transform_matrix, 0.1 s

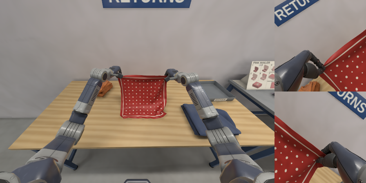R 729 -225 1075, 48 12 -87, 86 12 49, 0, tips 17 45 125, 26 51 126, 6 46 125, -10 43 56, -22 41 51. L 738 129 1093, 47 -17 -87, -85 19 -49, 0, tips 13 -42 124, 23 -43 123, 9 -54 126, -10 -43 56, -22 -42 51. Base. Head 0 40. Camera 120 -1 1465, 76 0 -65, 0 -100 0
right matrix: -0.164 0.861 0.482 0.729 0.986 0.121 0.118 -0.225 0.043 0.494 -0.868 1.075; gripper: 0.000; thumb: 0.017 0.045 0.125; index: 0.026 0.051 0.126; middle: 0.006 0.046 0.125; ring: -0.010 0.043 0.056; little: -0.022 0.041 0.051
left matrix: -0.251 -0.848 0.467 0.738 -0.966 0.190 -0.174 0.129 0.059 -0.495 -0.867 1.093; gripper: 0.000; thumb: 0.013 -0.042 0.124; index: 0.023 -0.043 0.123; middle: 0.009 -0.054 0.126; ring: -0.010 -0.043 0.056; little: -0.022 -0.042 0.051
base: 0.000 0.000 0.000
head: -0.001 0.701

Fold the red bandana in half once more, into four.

right matrix: -0.129 0.869 0.477 0.715 0.991 0.091 0.101 -0.224 0.045 0.486 -0.873 1.090; thumb: 0.021 0.087 0.100; index: 0.016 0.027 0.114; middle: 0.003 0.028 0.112; little: -0.021 0.041 0.051
left matrix: -0.250 -0.853 0.458 0.721 -0.966 0.190 -0.174 0.130 0.061 -0.486 -0.872 1.107; thumb: 0.017 -0.062 0.116; index: 0.020 -0.038 0.121; middle: 0.006 -0.041 0.120; little: -0.022 -0.042 0.050
